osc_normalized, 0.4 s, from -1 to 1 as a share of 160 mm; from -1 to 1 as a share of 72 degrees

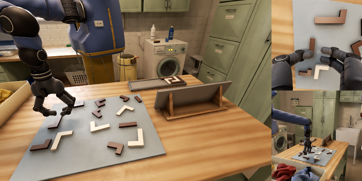R 652 -508 56, 0 1 -100, 38 92 1, 19, tips 0 -21 159, 15 20 160, -15 20 160. Camera 1202 -487 430, -69 51 -52, 60 80 -1

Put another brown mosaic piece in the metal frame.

[0.002, -0.117, -0.068, -0.001, 0.000, -0.031, 0.75, 0.000, 0.000, 0.000, 0.000, 0.000, 0.000, 0.000, 0.000, 0.000]
